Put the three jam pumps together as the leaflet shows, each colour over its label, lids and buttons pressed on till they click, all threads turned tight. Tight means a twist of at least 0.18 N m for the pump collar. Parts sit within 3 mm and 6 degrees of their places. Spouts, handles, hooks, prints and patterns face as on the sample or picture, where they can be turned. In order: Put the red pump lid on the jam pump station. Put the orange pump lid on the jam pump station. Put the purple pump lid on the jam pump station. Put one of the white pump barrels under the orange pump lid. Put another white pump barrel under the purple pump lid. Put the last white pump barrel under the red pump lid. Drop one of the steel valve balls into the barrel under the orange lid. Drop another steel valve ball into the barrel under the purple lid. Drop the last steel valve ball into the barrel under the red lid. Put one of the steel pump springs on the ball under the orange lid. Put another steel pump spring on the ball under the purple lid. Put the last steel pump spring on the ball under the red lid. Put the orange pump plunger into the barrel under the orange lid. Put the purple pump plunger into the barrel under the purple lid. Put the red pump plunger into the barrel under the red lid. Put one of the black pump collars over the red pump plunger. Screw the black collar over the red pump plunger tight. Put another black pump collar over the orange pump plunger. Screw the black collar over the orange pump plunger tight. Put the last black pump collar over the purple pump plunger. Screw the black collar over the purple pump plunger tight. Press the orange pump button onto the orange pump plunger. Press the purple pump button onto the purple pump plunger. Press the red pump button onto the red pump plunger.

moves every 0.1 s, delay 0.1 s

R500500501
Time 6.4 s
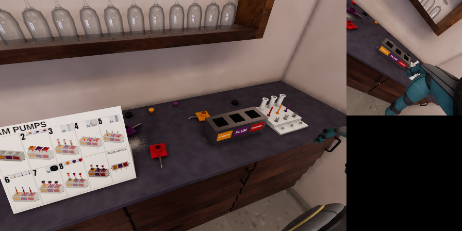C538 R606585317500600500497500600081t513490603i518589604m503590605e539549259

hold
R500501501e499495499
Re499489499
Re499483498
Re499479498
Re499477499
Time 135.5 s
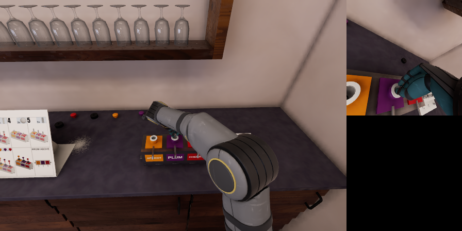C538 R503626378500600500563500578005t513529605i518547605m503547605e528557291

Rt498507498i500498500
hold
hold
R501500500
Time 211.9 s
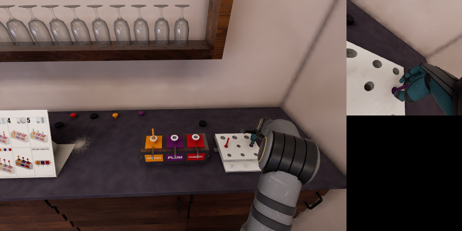C538 R600650387500600500547500588020t513523604i518556606m503556605e557566302

hold
Rt500502500i500496500m500498500
Rt500504500i500494500m500495500
Rt500504500i500494499
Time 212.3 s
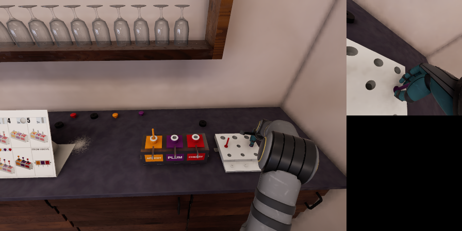C538 R600651387500600500547500588016t513524604i518553606m503554605e557566302

Rt500504500i500493499m500495500
Rt500504500i500494500m500495500
Rt500504500m500495500
Rt500504500i500495500m500495500
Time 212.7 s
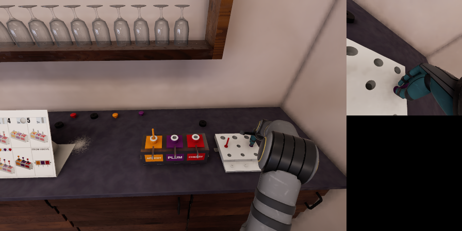C538 R600651387500600500547500588005t513529604i518546606m503548605e557566302

Rt500504500i500496500m500495500
Rt500504500m500495500
Rt500503499i500497499m500499499
Rt500506497i499495498m501499498
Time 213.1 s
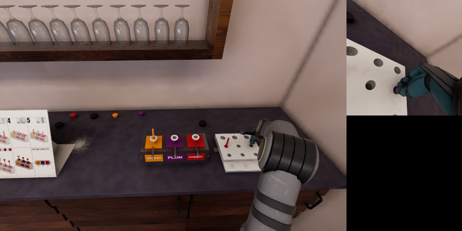C538 R600651387500600500547500588000t513531605i518543606m503545606e557566302

Ri499496498m501499498
Rt500506498m501496499
Rt500505499i500498500m500496499
hold
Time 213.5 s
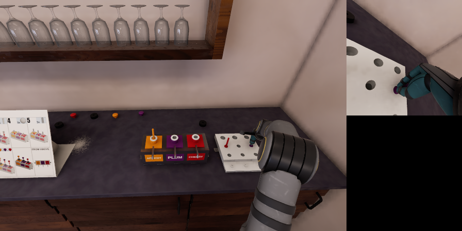C538 R600651387500600500547500588000t513532604i517541605m504545606e557566302

R501498500
R501490500
R500480500
R495464499
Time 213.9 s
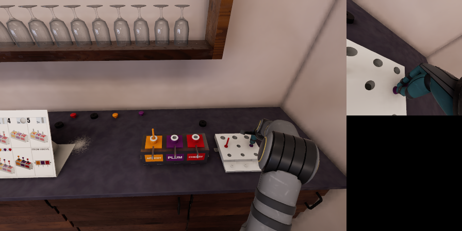C538 R600649387500600500547500588000t513532604i518541605m503545606e557566301

R490451499
R484441498
R479437498
R472437497
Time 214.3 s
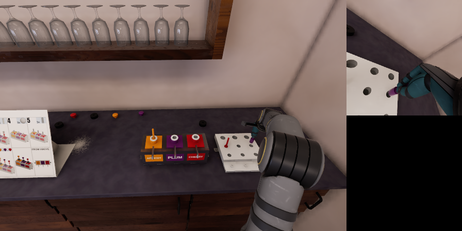C538 R596633386500600500547499588000t513532604i518541605m503545606e552560296

R463442496
R452454495
R442468493
R435482492
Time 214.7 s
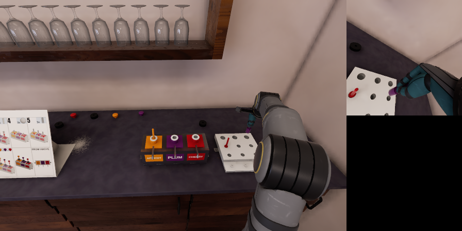C538 R583617385500600501547499588000t513532604i518541605m503545606e545555289

R432492492
R430497492
R430499493
R429500492
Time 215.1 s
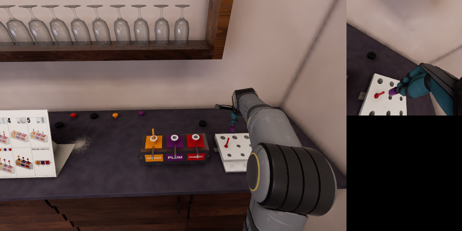C538 R562615383500600501548499588000t513532604i518541605m503545606e539552282

R429500492
R429500492i500499500m500495498
R430499492
R430500492
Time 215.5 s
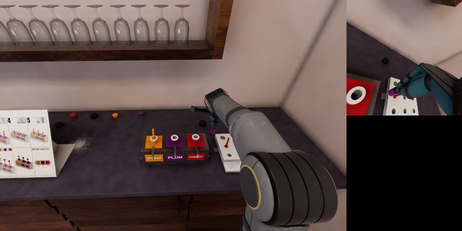C538 R539615380500600500548499588000t513532604i518541605m503545606e536551279

R430500493
R430500493
R432500493
R439500493
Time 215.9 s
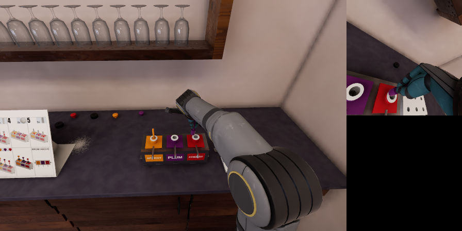C538 R517615378501600500548499588000t514532604i518541605m503544606e532552281

R447500494t499506498i500498499
R462503496
R476507497
R489507499i499498499
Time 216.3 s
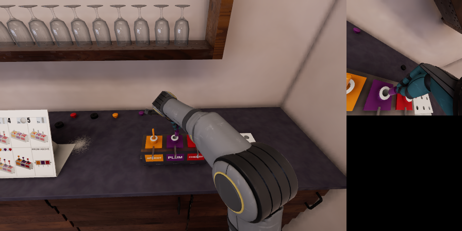C538 R503615377500600500548499588000t513532604i518539604m503544606e528554284

hold
hold
Rt501508498i500497499
Rm501495498
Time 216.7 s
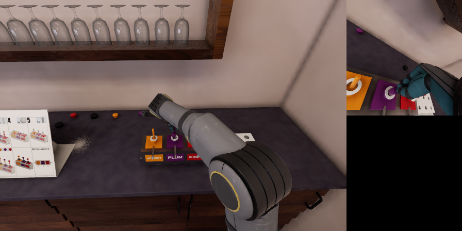C538 R502617377500600500548500588000t512531604i517539604m503544606e527554284

R501499500
hold
hold
hold
hold
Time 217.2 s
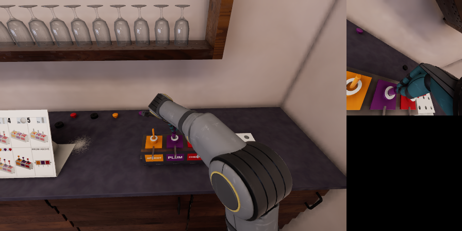C538 R502617377500600500548500588000t513532605i518539605m503544606e527554284

R502500501
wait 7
R501501500500500498500
R501502501501500496500
hold
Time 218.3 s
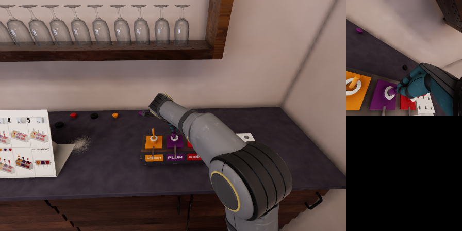C538 R502617377501600500547499588000t513532605i518539605m503544606e527554284

R501502501
R501503500
R501504500
R501504500
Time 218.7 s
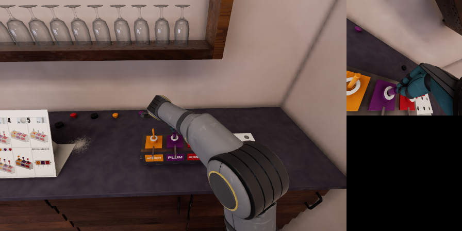C538 R502618377504600501547497588000t513532605i518539605m503544606e527554284

R501504500
R501503500
hold
hold
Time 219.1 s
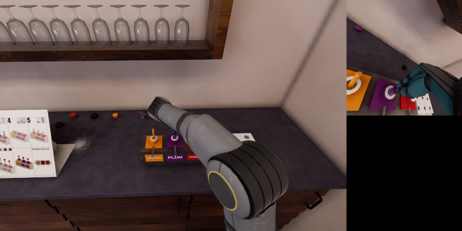C538 R502619377504600501548497588000t513532605i518539605m503544606e526554285

hold
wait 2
R501505501
R501508501
R501513501
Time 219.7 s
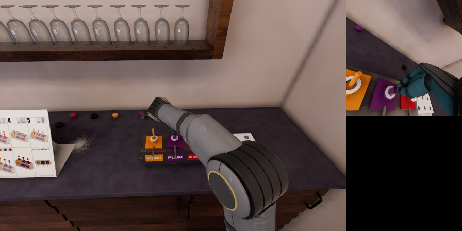C538 R502619377504600501548497588000t513532605i518539605m503544606e526554285

R500516500
R500519500
R501519500t499507498m501495497
R501518501
